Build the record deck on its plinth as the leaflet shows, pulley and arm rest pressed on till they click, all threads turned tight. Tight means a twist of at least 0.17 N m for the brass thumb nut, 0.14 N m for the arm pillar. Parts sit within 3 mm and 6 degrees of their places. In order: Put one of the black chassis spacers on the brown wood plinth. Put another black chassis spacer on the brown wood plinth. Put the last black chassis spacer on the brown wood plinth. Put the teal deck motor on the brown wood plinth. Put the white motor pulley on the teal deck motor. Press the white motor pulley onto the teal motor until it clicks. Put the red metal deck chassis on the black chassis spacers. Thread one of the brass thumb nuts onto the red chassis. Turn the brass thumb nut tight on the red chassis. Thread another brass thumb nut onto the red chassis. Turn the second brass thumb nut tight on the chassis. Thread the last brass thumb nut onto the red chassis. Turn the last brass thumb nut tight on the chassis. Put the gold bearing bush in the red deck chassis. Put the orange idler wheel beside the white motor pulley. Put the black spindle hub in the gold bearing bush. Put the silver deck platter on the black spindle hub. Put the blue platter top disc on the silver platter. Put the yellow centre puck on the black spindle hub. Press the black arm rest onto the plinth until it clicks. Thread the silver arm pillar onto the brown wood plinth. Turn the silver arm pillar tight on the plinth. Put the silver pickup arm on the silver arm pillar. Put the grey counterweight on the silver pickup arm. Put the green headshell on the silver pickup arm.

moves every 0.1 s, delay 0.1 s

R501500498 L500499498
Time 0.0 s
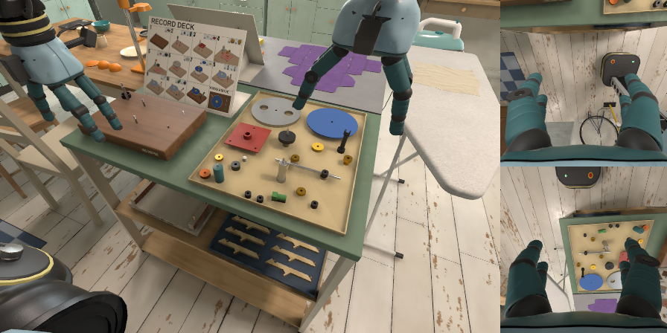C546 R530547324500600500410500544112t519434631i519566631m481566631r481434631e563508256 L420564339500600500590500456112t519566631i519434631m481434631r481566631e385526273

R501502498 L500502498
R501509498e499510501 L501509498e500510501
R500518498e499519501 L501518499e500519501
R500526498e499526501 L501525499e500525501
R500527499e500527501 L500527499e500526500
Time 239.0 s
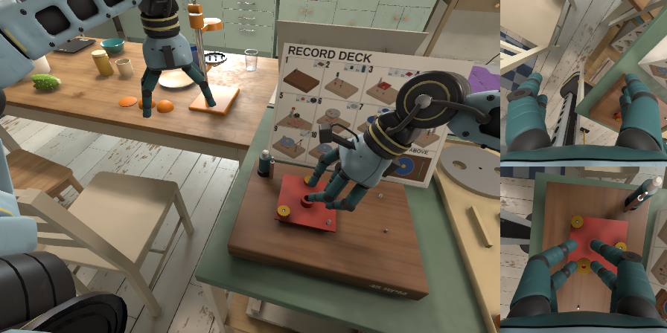C546 R529590320459591505512500599017t519483631i519517631m481518631r481483631e597536255 L457569363499600500594501533112t519566631i519434631m481434631r481566631e406535310

hold
Rm500489496r500511496 B500499501
B501491511
B503476528
Rm500488496 B506461544
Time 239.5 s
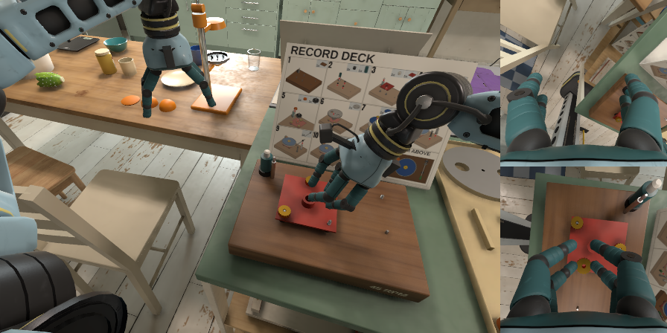C546 R530590319459591505513500599017t519483631i519517631m481518632r481483631e598536253 L458570363500600500594500533112t519566631i519434631m481434631r481566631e407535311

B507453553
Rm500488495 B507454553
B506462544
R495500501r500511496 B503476528
Rr500512496
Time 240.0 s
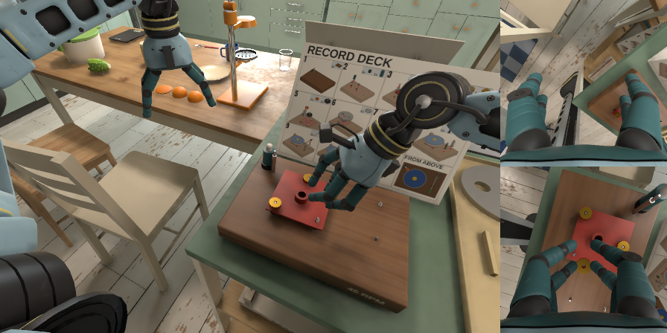C546 R529590320458590506513500599017t519483631i519517631m481517631r481483631e595536255 L457569363499600500594501533112t519566631i519434631m481434631r481566631e404535312

Rm500488495 B500499501
B500499501
Rm500487495 B500497504
Rm500487496 B500495505
B499494506
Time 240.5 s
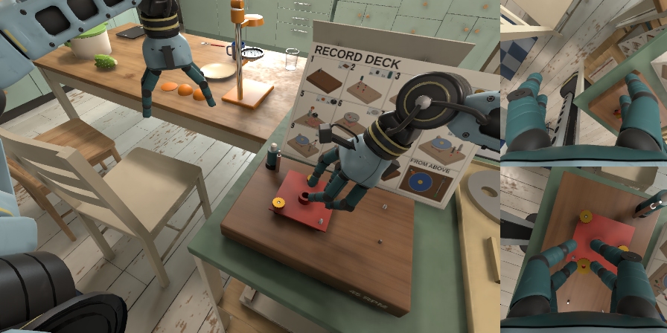C546 R529590320458591505513500599017t519483631i519517631m481517631r481483631e598536254 L457569363500600500594500533112t519566631i519434631m481434631r481566631e406535310

B499493508
Rr500513496 B499492509
R499499499 B499491510
B499491510
Rm500486495 B499490511
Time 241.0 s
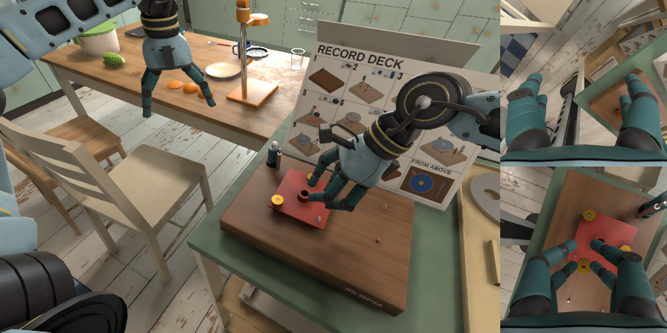C546 R529590320458591505513500599017t519483631i519517631m481517631r481483631e597536254 L457569363500600500594501533112t519566631i519434631m481434631r481566631e406535311

B499490511
B499490512
B499490512
Rr500514495 B499489512
B499490511
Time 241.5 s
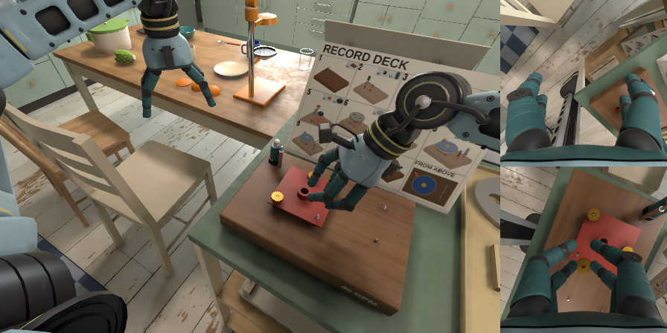C546 R529590320458591505513500599017t519483631i519517631m481517631r481483631e597536254 L457569363499600500594501533112t519566631i519434631m481434631r481566631e406535311

B500491511
B500491510
B499491509
Rm500485495 B499492508
B499494507
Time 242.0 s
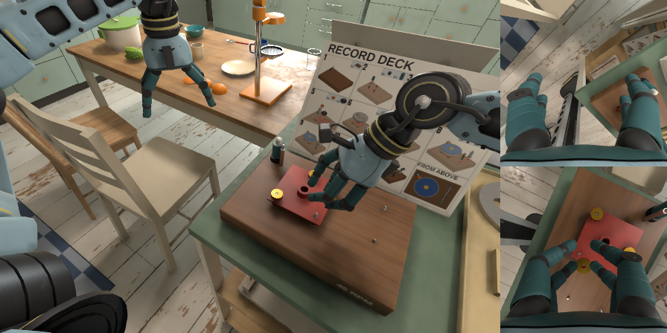C546 R529590320458591505513500599017t519483631i519517631m481517631r481483631e597536254 L457569363499600500594501533112t519566631i519434631m481434631r481566631e406535310

Rr500515495 B499495506
B500496505
B500497504
Rm500485494r500515494
B500499501
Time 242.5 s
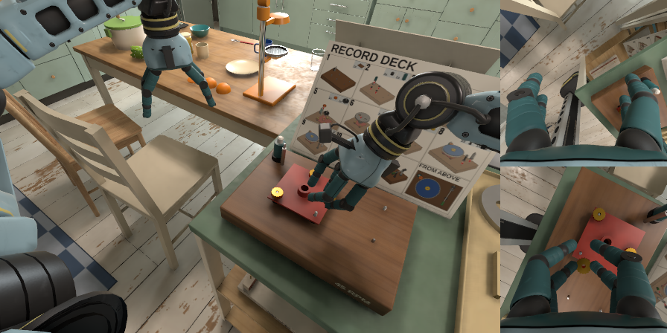C546 R529590320458591505513500599017t519483631i519517631m481517631r481483632e597536255 L457569363499600500594501533112t519566631i519434631m481434631r481566631e406535310

B500498502
B500496504
Rr500515494 B499494506
B499492508
Rm500484494 B499491510
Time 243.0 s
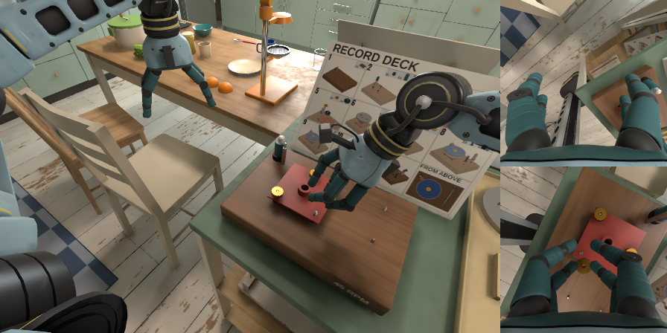C546 R529590320458591505513500599017t519483631i519517631m481517631r481483631e597536254 L457569363499600500594501533112t519566631i519434631m481434631r481566631e406535310

B499491511
B499491511
Rm500484493 B499491510
B500492509
Rr500516493 B500494507
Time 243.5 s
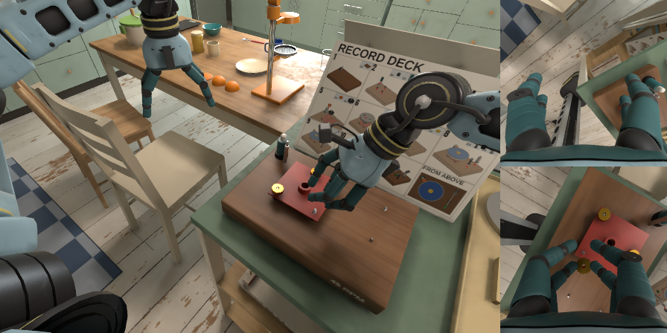C546 R529590320458591505513500599017t519483631i519517631m481517631r481483631e597536255 L457569363499600500594501533112t519566631i519434631m481434631r481566631e406535311

B500496505
hold
hold
hold
Rm500483493
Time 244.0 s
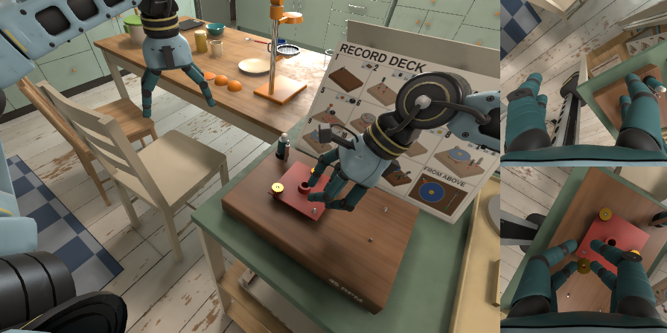C546 R529590320458591505513500599017t519483631i519517631m481517631r481483631e597536255 L457569363499600500594501533112t519566631i519434631m481434631r481566631e406535310

hold
R498501499
R492506500
R488512500
R489515500501500501500
R494515499
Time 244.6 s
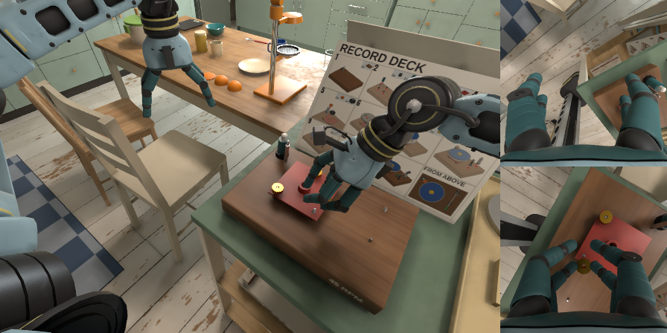C546 R526592320458591505513500599017t519483631i519517631m481517631r481483631e596537256 L457569363499600500594501533112t519566631i519434631m481434631r481566631e406535310

R498514499r500516494
R500513498500500500500
R500511499m500482493
R500509499
hold
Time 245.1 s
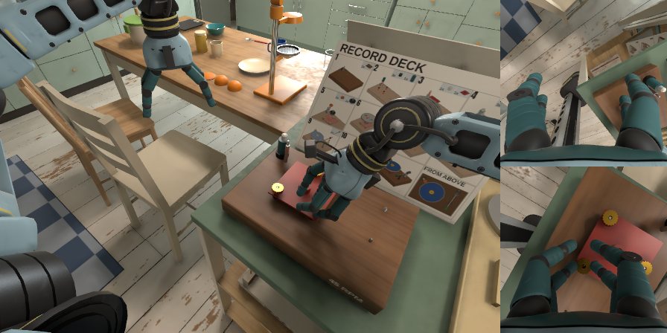C546 R525599320458590506513500599017t519483631i519517631m481517631r481483631e596540257 L457569363499600500594501533112t519566631i519434631m481434631r481566631e406535310

R500502498r500517494
hold
hold
R501499500500513500500
R501499501500528500500
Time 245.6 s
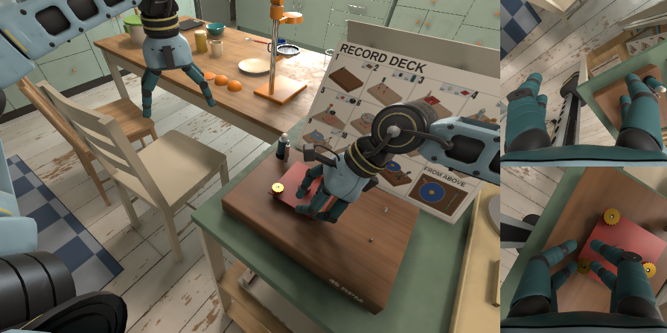C546 R525600320458590506514500599017t519483631i519517631m481517631r481483631e596541257 L457569363499600500594501533112t519566631i519434631m481434631r481566631e406535310

R502499503500545499500r500517493e499471491
R503498503500555500500
R504498503500561500500
R505498502500563501500
R506498501500564500500r500518493e459455502
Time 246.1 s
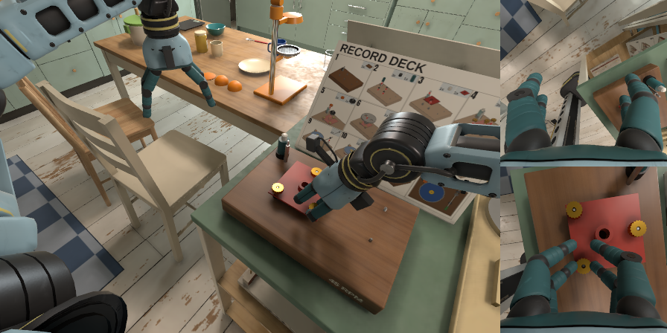C546 R526600323474591533578500562017t519483631i519517631m481517631r481483631e594528254 L457569363499600500594501533112t519566631i519434631m481434631r481566631e406535310

R506498500500564500500e452461506
R506498499501564500500e449471509
R506498498501564500500m500482492e450483512
R506498497501564499500e451492514
R506498496500564499500e454500515
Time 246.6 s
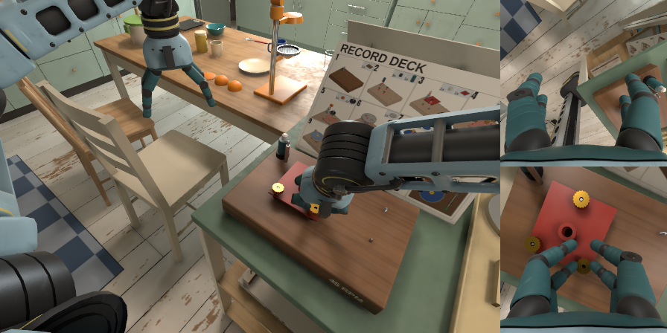C546 R530600323513591540595501467017t519483631i519517631m481517631r481483631e574512256 L457569363499600500594501533112t519566631i519434631m481434631r481566631e406535310

R505498495500564499500e460509517
R503499494500564500500e476524521
R502499493500564500500r500518492e488535524
R501499492500564500500m500481492e493540524
R500499492500564500500e493540521
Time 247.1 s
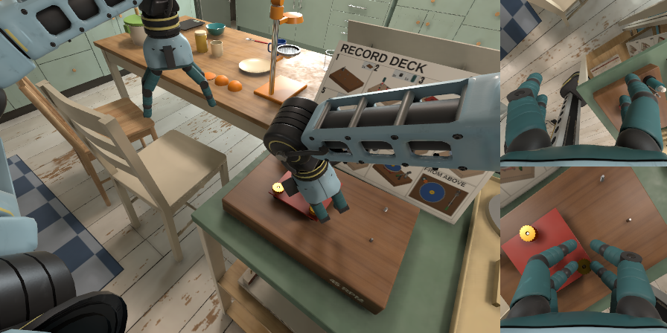C546 R532600321541591510523501403017t519483631i519517631m481518631r481484631e560518264 L457569363499600500594501533112t519566631i519434631m481434631r481566631e406535310

R499499492499565500500m500480492
R498499492499564500500
R497498493499564501500r500517493
R496498494500564501500m500479492
R495499495500564501500
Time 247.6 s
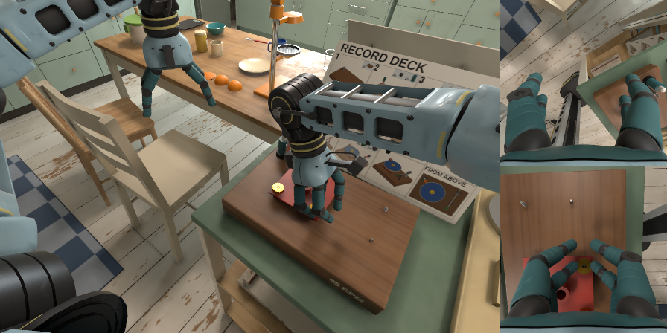C546 R531600317530591471430500429017t519483631i519517631m481518631r481484631e556531271 L457569363499600500594501533112t519566631i519434631m481434631r481566631e406535310

R494499496500564500500m500479491
R494498497500564501500m500479491r500517493
R495499499500564501500m500479491r500517493
R495499500500562501500r500517493
R496499501500555501500m500479491
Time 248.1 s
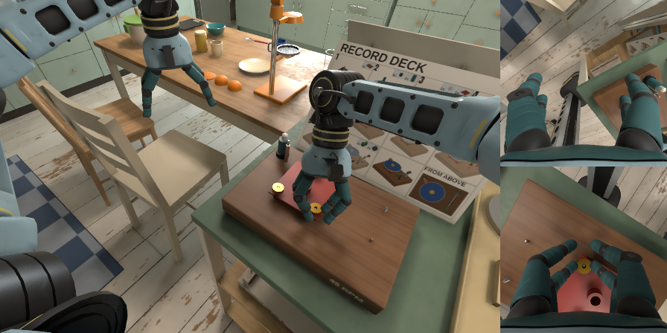C546 R528600316492591459402501521017t519483631i519517631m481517631r481483631e563535271 L457569363499600500594501533112t519566631i519434631m481434631r481566631e406535310

R497499501500544502500
R499499500500528502500
hold
hold
hold
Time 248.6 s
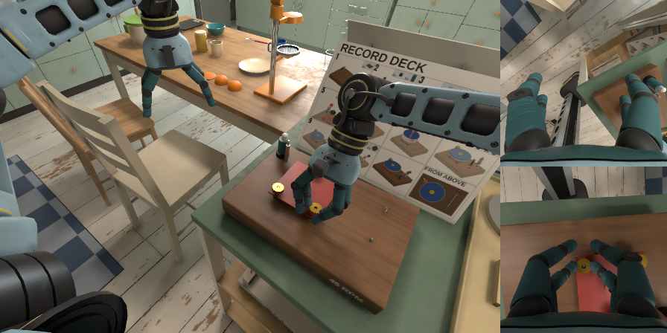C546 R526600317473591468425500566017t519483631i519517631m481517631r481483631e574531267 L457569363499600500594501533112t519566631i519434631m481434631r481566631e406535310

Rm500479490
Rt500494500i500505500m500484492r500512494
Rt500493499i500507500m500487492r500509494
Rt500494500m500488493r500507495
R501499499t500497500m500489494r500506496
Rm500490495r500506497
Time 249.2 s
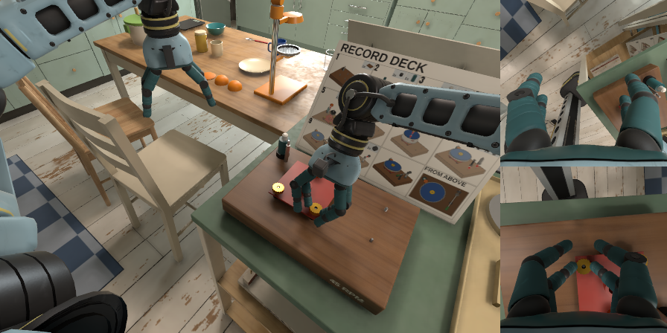C546 R526601317473591468425500566030t519477631i519523631m481517630r481482629e574531267 L457569363499600500594501533112t519566631i519434631m481434631r481566631e406535310

Rm500492496r500505498
R501498498500498500500m500493496r500504498
R502498498501486499500m500494497r500503498
R504497498503470499500m500495498r500502499
R505496498506453498500m500496499r500501500e475500508
R505495499508441498500m500497499r500500501
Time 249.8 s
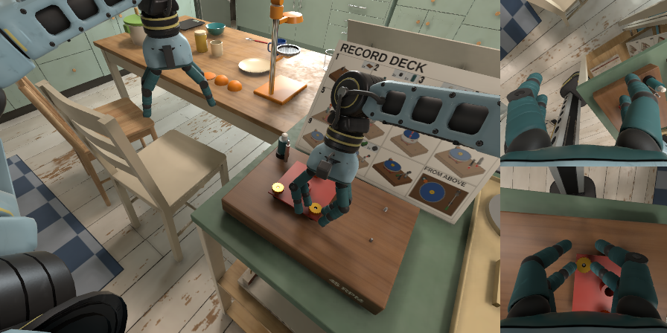C546 R527600317481592465412500547032t519476631i519524631m481518629r481481629e571532268 L457569363499600500594501533112t519566631i519434631m481434631r481566631e406535310

R504497499508435499500m500499500r500499501
R504499500508433500500m500501501r500495502
R503501502508432502500m500506503
R502501502508432503500m500507502r500496501
R500501502507432505500m500506502
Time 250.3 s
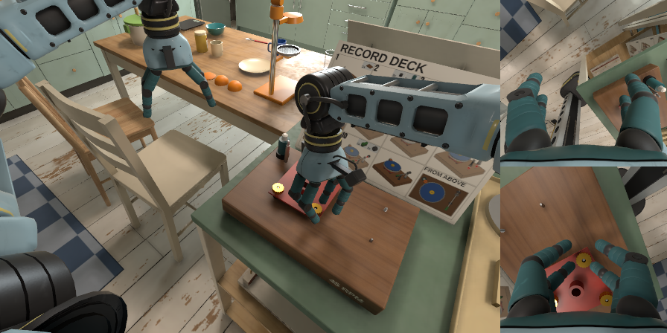C546 R530600318514596476414499448032t519476631i519524631m481519630r481478631e564530269 L457569363499600500594501533112t519566631i519434631m481434631r481566631e406535310

R499501501505433507500r500498500
R499501501503433508500
R498500500502433508500
R498500499501432509500m500501500
R498500497499432509500e523507494
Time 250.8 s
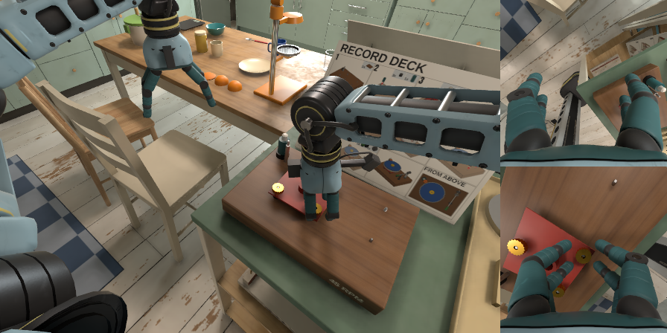C546 R529601320515599500505499400032t519476631i519524631m481523631r481476631e572528267 L457569363499600500594501533112t519566631i519434631m481434631r481566631e406535310

R499500496497433508500
R499499495495433507500
R500499495494433505500
R502500495493432504500
R504500495492432503500
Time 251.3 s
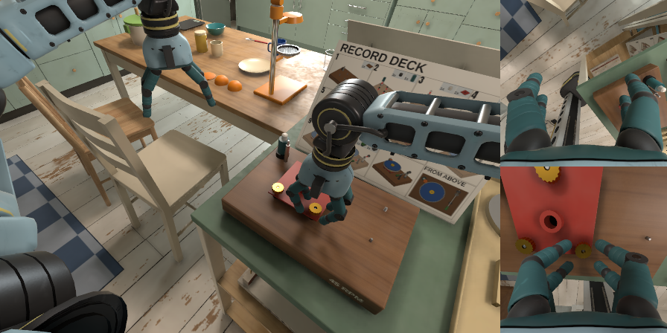C546 R528600319501600501590499456032t519476631i519524631m481524631r481476631e581532265 L457569363499600500594501533112t519566631i519434631m481434631r481566631e406535310

R505499495491433501500
R506499496491433499500
R506499498492432497500e488504507
R507500500493432496500
R507502502494434494500
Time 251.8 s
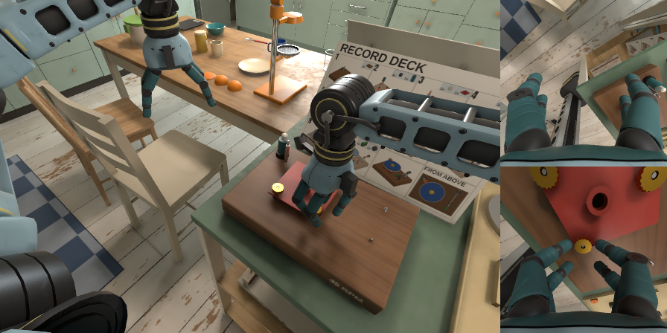C546 R530601317507599491581500558032t519476631i519524631m481524631r481476631e580538267 L457569363499600500594501533112t519566631i519434631m481434631r481566631e406535310

R506504502496442494500
R505504503497453495500
R503503501499471497500
hold
hold
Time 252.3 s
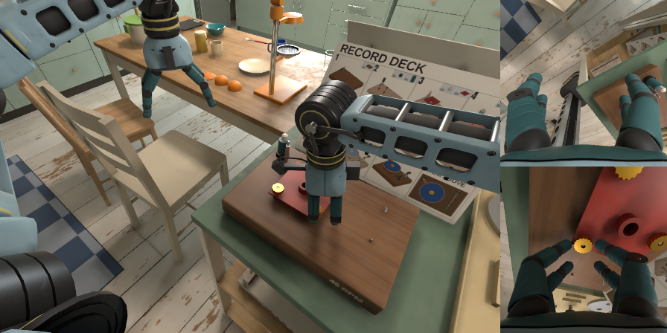C546 R533602319520598495522500598032t519476631i519524631m481524631r481476631e577539268 L457570363499600500594501533112t519566631i519434631m481434631r481566631e406535310

hold
Rt500505500i500495500m500495500r500505500
Rr500510500
Rt500505500i500495500m500495500r500504500
Rt500505500i500495500m500495500r500505500
Rt500502500i500495500m500495500r500503500
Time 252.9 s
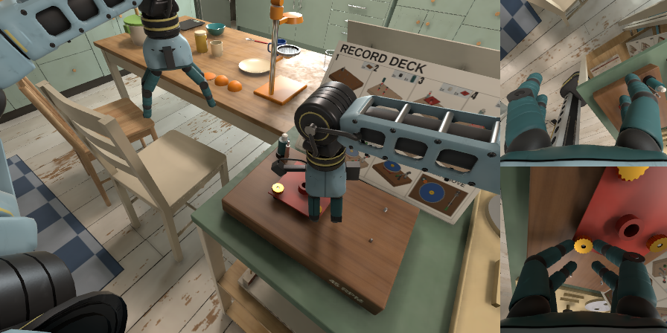C546 R533602319520598496520500598024t519480631i519520631m481520631r481482631e577539268 L457570363499600500594501533112t519566631i519434631m481434631r481566631e406535310

Rt500505498i500493498m500493498r500507498
Rt500509496i500486494m500488495r500513495
Rt500513494i500480491m500484492r500517492
R500499499500502500500t500512495i500481492r500513494
R499498497500514500500t500513495i500480492m500491496r500509496
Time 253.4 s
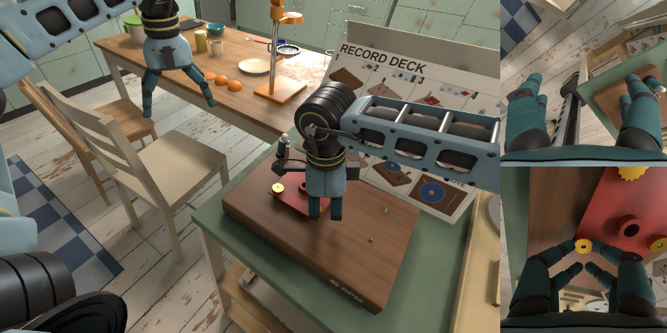C546 R533602319520598496520500598019t519483630i519517631m481507627r481494627e577539268 L457570363499600500594501533112t519566631i519434631m481434631r481566631e406535310

R498498495500528500500
R497498494500545500500
R496498493500557500500
R494498493500563500500e498499500
R493498494500565500500
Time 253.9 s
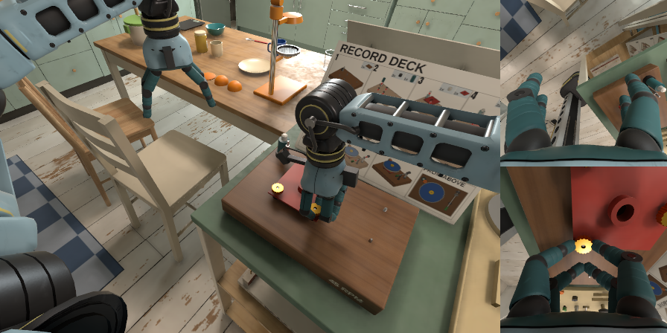C546 R532602317516598487564500577018t519483630i519517631m481507627r481495627e575540269 L457569363499600500594501533112t519566631i519434631m481434631r481566631e406535310

R492498496500565500500
R492498498501566500500
R492498500501566500500
R492498501501566500500
R493498503500565501500
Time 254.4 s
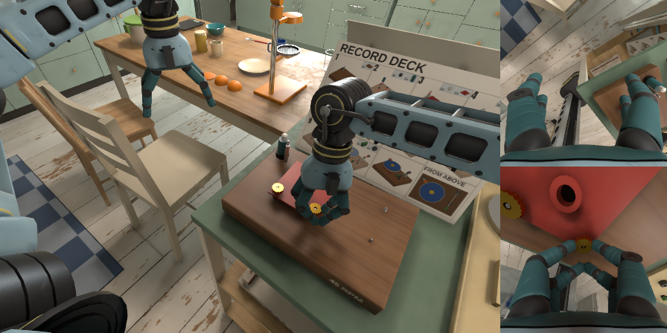C546 R528602316497598479599499484018t519483630i519517631m481507627r481495627e578539268 L457569363499600500594501533112t519566631i519434631m481434631r481566631e406535310

R494498504500565501500e512491492
R495498506500566500500
R496498506501566500500
R498498507501566500500
R500498507501564500500
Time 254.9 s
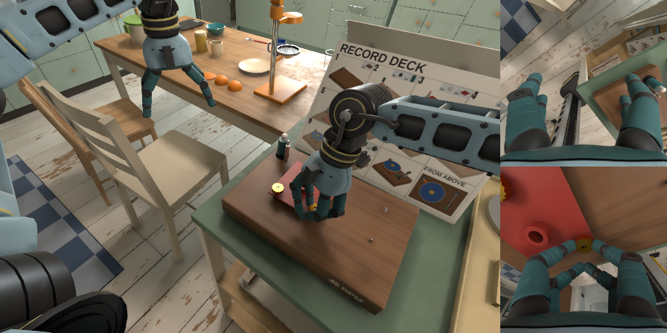C546 R524602318481598492536500407018t519483630i519518631m481507627r481495627e583535264 L457569363499600500594501533112t519566631i519434631m481434631r481566631e406535310

R501498506500556500500
R502498504500545500500e496483495
R502498502500527500500e495488497
R501498500500513500500
hold
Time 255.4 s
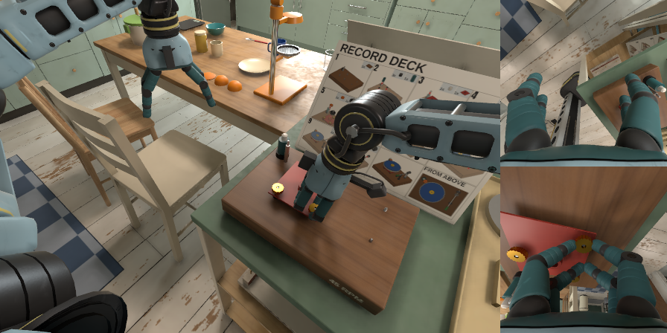C546 R524602322481598508458500409018t519483630i519518631m481507627r481495627e583527261 L457569363499600500594501533112t519566631i519434631m481434631r481566631e406535310

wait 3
Rt500512496i500479490
hold
R500497498
hold
hold
Rt500510497i500484494m500494497r500506497
Rt500503499i500495498m500498499r500502499
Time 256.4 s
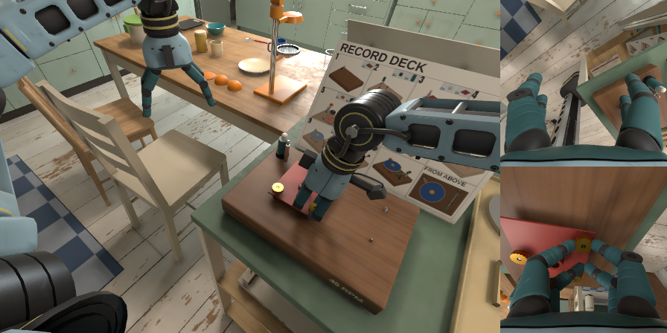C546 R524602322481598509456500410018t519483631i519517631m481507627r481495627e583526261 L457569363499600500594501533112t519566631i519434631m481434631r481566631e406535310

Rt500499500i500501500m500501500r500499500
Rt500497500i500503500m500503500r500497500
Rt500495500i500505500m500505501r500495501
Rt500493500i500506500m500511502r500488502
Rt500497500i500504500m500512503r500487503
Rm500510503r500489503
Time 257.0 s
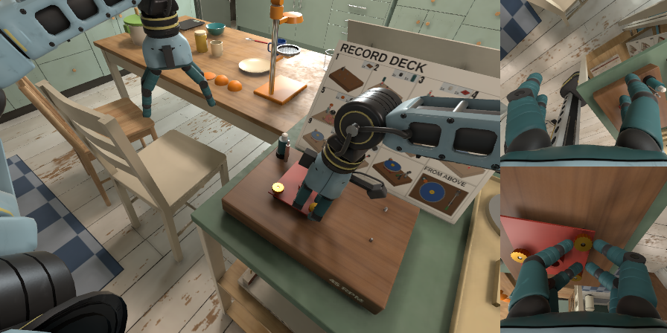C546 R524601322481598509456500410029t519477631i519522631m481512628r481489628e583526261 L457569363499600500594501533112t519566631i519434631m481434631r481566631e406535310

R501500498500497500500m500507502r500493502
R500499496500486500500r500495501
R499498495500472500500
R499497493500456500500
R500497492500444500500m500501500
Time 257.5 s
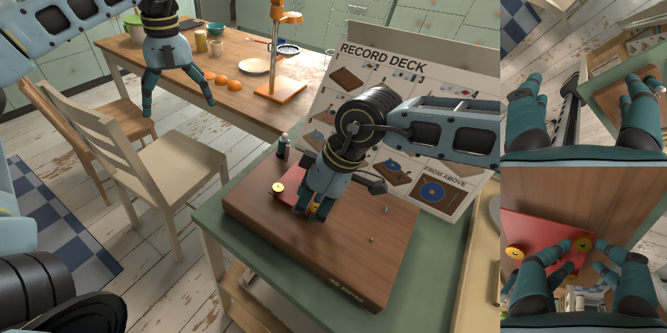C546 R524601321480598506470500405032t519476631i519524631m481523631r481477631e584528261 L457569363499600500594501533112t519566631i519434631m481434631r481566631e406535310

R501498490500438500500
R503499490500435501500
R504499491500435501500
R506500492500435500500e487510510
R507500493500435500500e485506509
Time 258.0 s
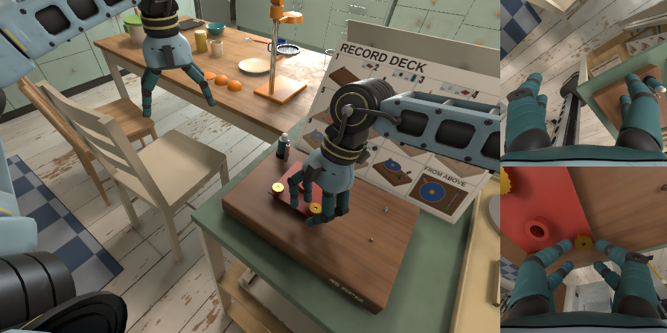C546 R525600317483598487560500420032t519476631i519524631m481524631r481476631e582536265 L457569363499600500594501533112t519566631i519434631m481434631r481566631e406535310

R507500495500435500500
R508500497500435500500
R509499498501436500500
R509499500500436500500
R508499501500435500500
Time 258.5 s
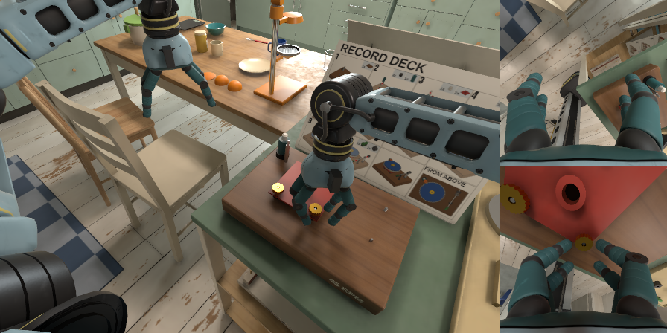C546 R529601316502598479599500510032t519476631i519524631m481524631r481476631e577539268 L457569363499600500594501533112t519566631i519434631m481434631r481566631e406535310

R507500503500435500500
R506500504500435500500
R505499505500435500500e501496499
R504499506500435500500e504495497
R502500507500436500500
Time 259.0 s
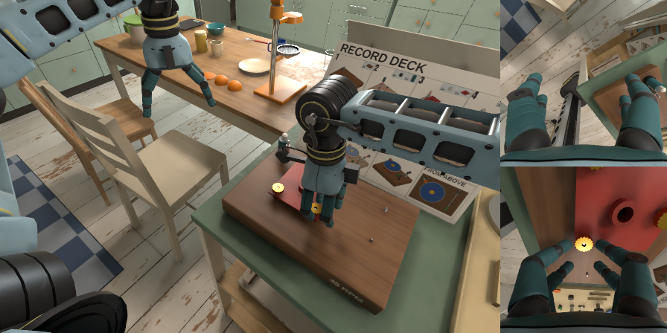C546 R532601318519598491542500591032t519476631i519524631m481524631r481476631e576539269 L457569363499600500594501533112t519566631i519434631m481434631r481566631e406535310

R501501507500437500500
R499501506500445500500
R499502504500455500500
R499501502500473500500
R499500500500488500500
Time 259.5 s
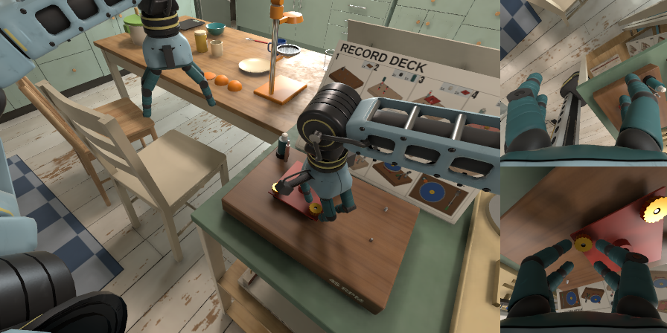C546 R532601322519598508459500591032t519476631i519524631m481524631r481476631e580538267 L457569363499600500594501533112t519566631i519434631m481434631r481566631e406535310

hold
hold
hold
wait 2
R501500498
R501501498
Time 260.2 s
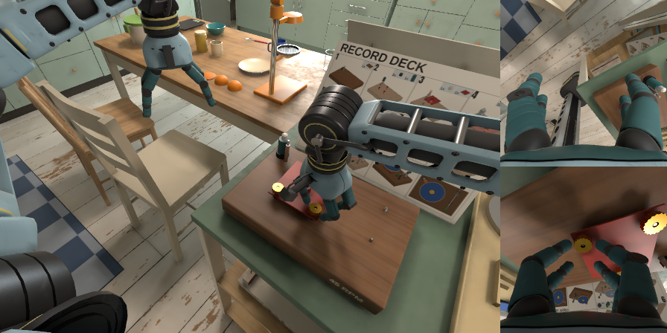C546 R532601322517598511445500583032t519476631i519524631m481524631r481476631e580538267 L457569363499600500594501533112t519566631i519434631m481434631r481566631e406535310

hold
R501500499
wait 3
Rt500505500i500495500m500495500r500504500
hold
Rt500505500i500495500m500495500r500504500
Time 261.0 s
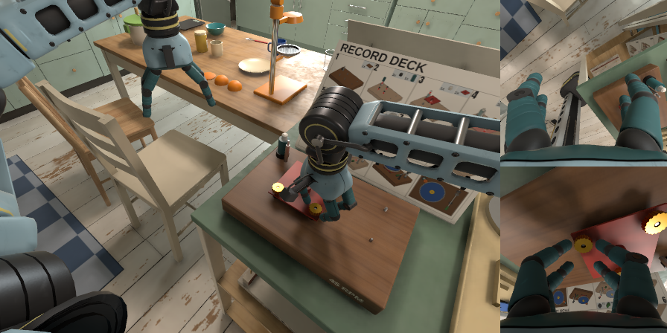C546 R532602322517598511445500583030t519477631i519524631m481523631r481477631e581539267 L457569363499600500594501533112t519566631i519434631m481434631r481566631e406535310

Rt500505500i500495500m500495500r500504500
Rt500505500i500495500m500495500r500504500
Rt499500500i500498500r500504500
Rt500503499i500495498m500497499r500503499
Rt500508496i500488495m500491496r500509496
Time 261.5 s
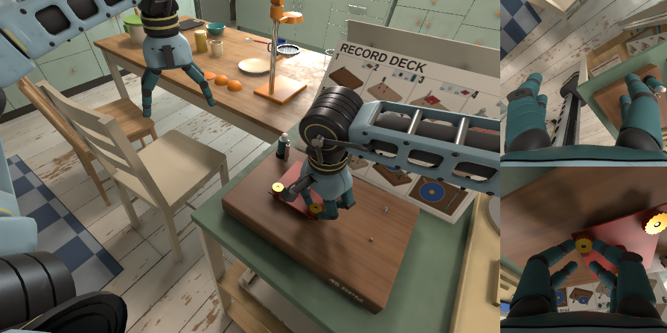C546 R532602322517598511445500583020t519482632i519519632m481515631r481483631e581539267 L457569363499600500594501533112t519566631i519434631m481434631r481566631e406535310

Rt500514495i500481493m500484493r500515494
Rt500514495i500480492m500485493r500515494
R501499498500507500500t500514495
R501499496500520500500r500507497
R502499494500536500500t500513495m500493497
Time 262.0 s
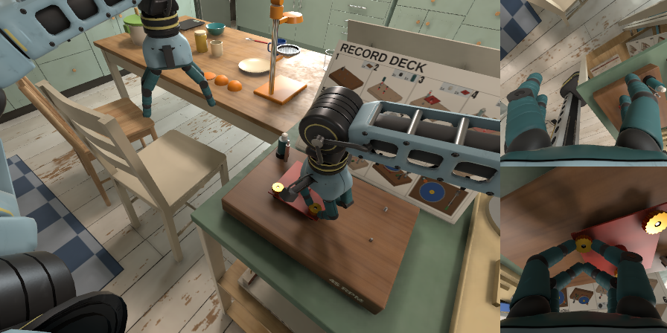C546 R532602322518598511447500585018t519483631i519517631m481505627r481493627e580539267 L457569363499600500594501533112t519566631i519434631m481434631r481566631e406535310

R502499492500551500500i500481492m500494497r500506497
R500499491501560500500
R499499490501564500500
R498499490500564500500e492499503
R496499491500565500500e494499502
